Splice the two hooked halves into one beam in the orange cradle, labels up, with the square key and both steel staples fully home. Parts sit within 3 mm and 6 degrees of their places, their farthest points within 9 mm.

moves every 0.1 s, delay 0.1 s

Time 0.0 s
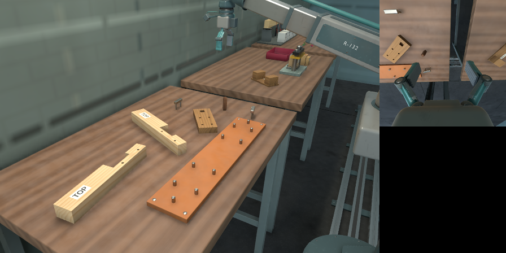C527 R539571571500600500551500586096e557521556

hold
R496502495500501500500
R489506487500502500495
R480511475500503500500
R471516464500504500494
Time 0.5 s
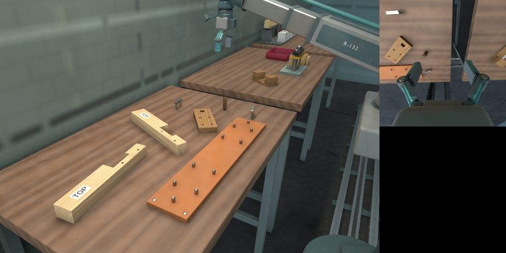C527 R536572569500600500553500585091e556521555

R465520456500506500500
R461522451500507500495
R459523450500507500500
R459522449500507500500
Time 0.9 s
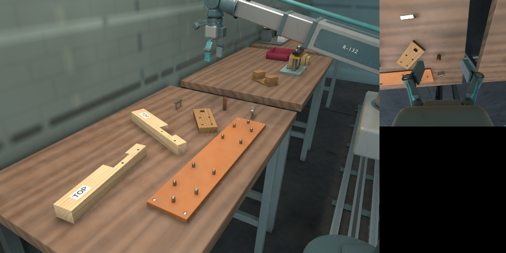C527 R524579554500600500558499581081e546527543

R459523449500506501500
R459523448499506501500
R459523448499507501500
R459523449499507500500
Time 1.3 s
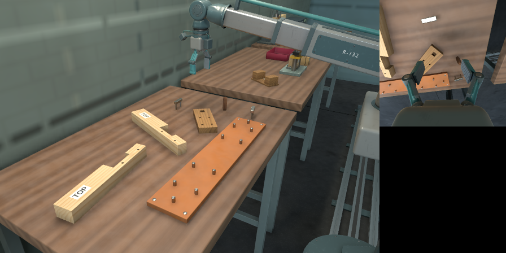C527 R510587537500600500564500576081e534533528

R459522449500507500500
R459522449500507500500
R459523449500507500500
R459523449499506501500
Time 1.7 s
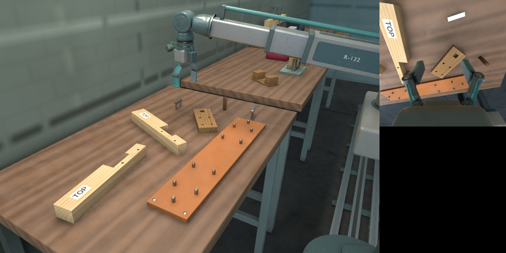C527 R495594520501600500571499571081e520540514

R459523449499506501500
R459523449500506501500
R460523451500507500500
R463525453500506500500
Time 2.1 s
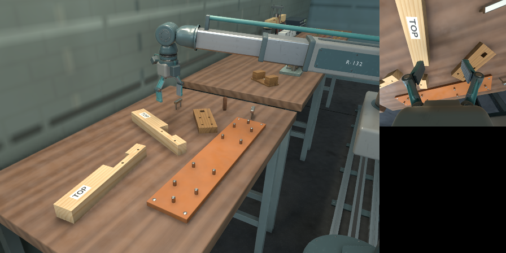C527 R481602503500600500576500565081e507547499

R470524462499505500500
R479523473
R488517486500502500500
R495510493
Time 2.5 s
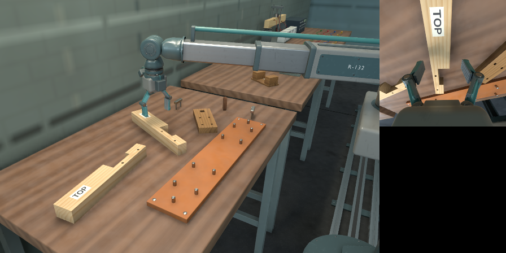C527 R471611491501600500579500561081e496554488

hold
R500501500
hold
hold
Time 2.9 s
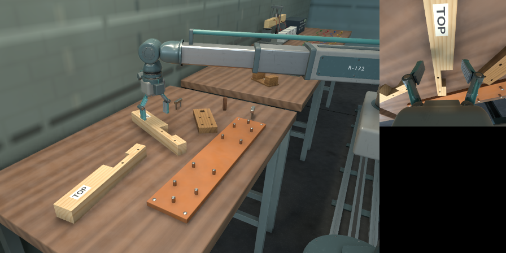C527 R470612490501600500580499560081e494556486

R500507501499500501493
R499515501
R499522501500500500500
R499523500
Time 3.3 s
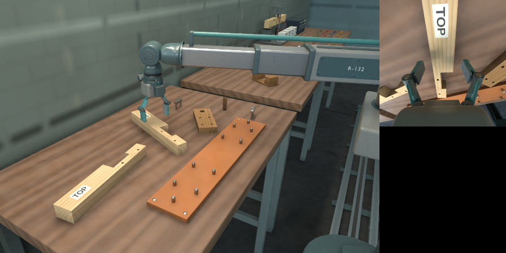C527 R470615490500600500580500560080e495558487

R500520500
R500515500
R500509500
R500504500500500500460
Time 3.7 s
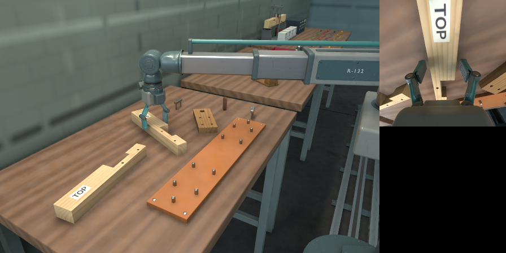C527 R470622490500600500580500560074e494564487

R500502500500500500460
R500501500500500500460
R500500500500500500460
R500500500500500500460
